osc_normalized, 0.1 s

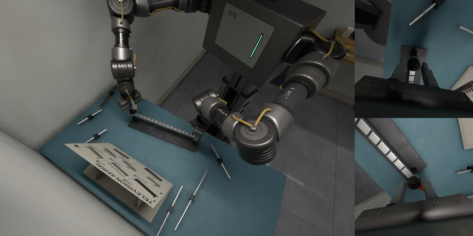R 547 -220 106, 0 0 -100, 100 5 0, 40. L 364 105 107, 0 0 -100, 91 41 0, 40. Base. Camera 745 313 861, -40 -39 -83, -77 63 8

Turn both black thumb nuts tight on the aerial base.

[0.002, 0.001, -0.002, 0.000, 0.000, 0.006, 1.00, -0.006, 0.004, 0.000, -0.001, 0.000, 0.006, 1.00, 0.000, 0.000, 0.000]
